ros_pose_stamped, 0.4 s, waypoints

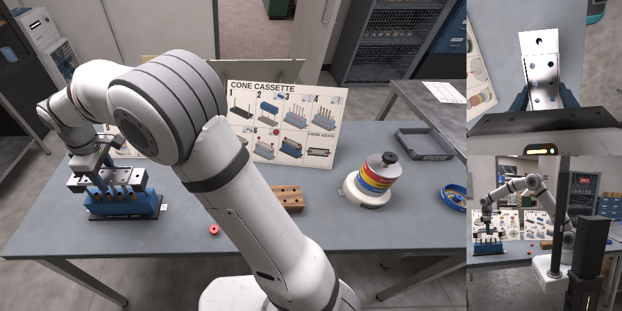R 413 474 172, 0 0 -100, -100 4 0, 56. Base. Camera 3 145 684, 68 -4 -73, -6 -100 0
pose: {position: {x: 0.4134, y: 0.4739, z: 0.1720}, orientation: {x: -0.692, y: 0.722, z: -0.002, w: 0.000}}
gripper: {position: 0.0559}
base: {forward: 0.0000, left: 0.0000, turn_left: 0.000}

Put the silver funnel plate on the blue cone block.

pose: {position: {x: 0.4127, y: 0.4736, z: 0.1645}, orientation: {x: -0.692, y: 0.722, z: -0.002, w: 0.000}}
gripper: {position: 0.0432}
